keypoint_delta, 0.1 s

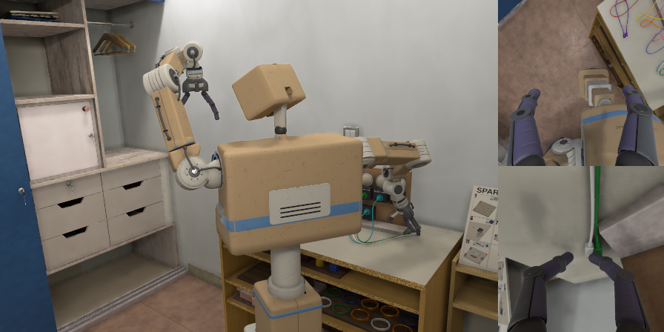R 698 711 1604, 46 88 8, -17 0 99, 24, tips 0 -20 146, 0 20 147. L -198 153 1431, -4 99 15, 95 -1 30, 126, tips 0 75 146, 0 -74 147. Base. Camera 741, -1 23 97, 100 5 0

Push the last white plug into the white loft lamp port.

R500504499500501497499501505i500500500 L499500499501500500501500500 B500500500
